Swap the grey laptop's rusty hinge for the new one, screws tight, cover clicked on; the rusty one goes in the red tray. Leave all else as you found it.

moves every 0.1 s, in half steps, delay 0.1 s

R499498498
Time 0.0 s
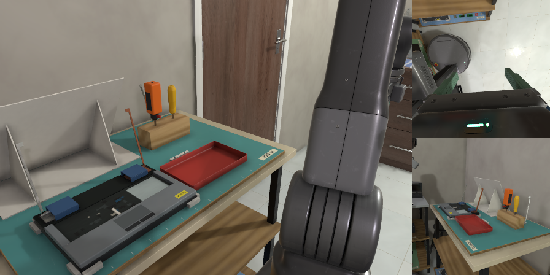C525 R603584427500600500567500575110e556473366

B501497500
B503488500
B506477500
B508466500
R499502503 B510456500
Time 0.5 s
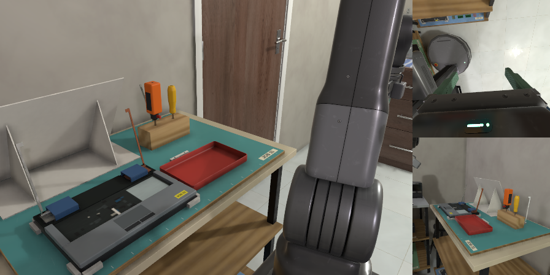C525 R606583433500600500567500575110e558473370

B513448500
B515443500
B515440500
B515438500
B515438500
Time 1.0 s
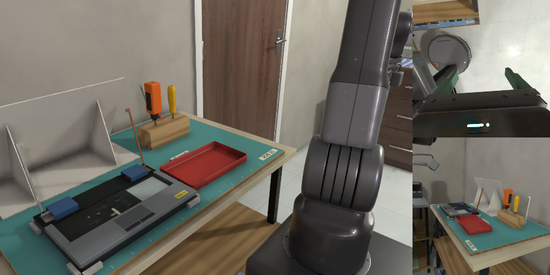C525 R620584461500600500567500575110e572473397

B514441500
B513447500
B512454500
B509462500
B507472500
